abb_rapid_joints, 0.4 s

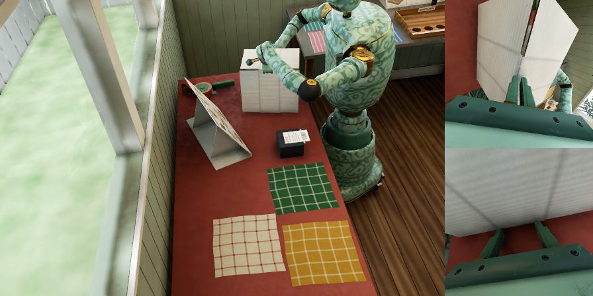R joints 44 62 -69 111 116 -36 -55, 408 -147 17, 16 80 -57, 98 -18 1, 64. L joints 104 41 -83 106 141 -80 76, 449 51 278, -11 -61 -79, -13 -78 62, 6. Torso joints 293. Base. Camera 607 1687 1353, 6 -72 -70, -99 3 -11
T_ROB_R: MoveAbsJ [44.1,62.0,-69.1,111.3,115.8,-36.4,-54.8], vmax, fine, tool0;
T_ROB_R: g_MoveTo 64.3;
T_ROB_L: MoveAbsJ [103.6,41.3,-82.9,106.5,141.0,-79.5,76.1], vmax, fine, tool0;
T_ROB_L: g_MoveTo 5.9;
Set_torso [293.4];
Set_base [0.0,0.0,0.0];

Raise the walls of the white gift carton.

T_ROB_L: MoveAbsJ [100.1,46.6,-80.3,106.2,144.6,-79.8,70.0], vmax, fine, tool0;
T_ROB_L: g_MoveTo 7.9;
Set_base [0.2,-0.1,0.0];
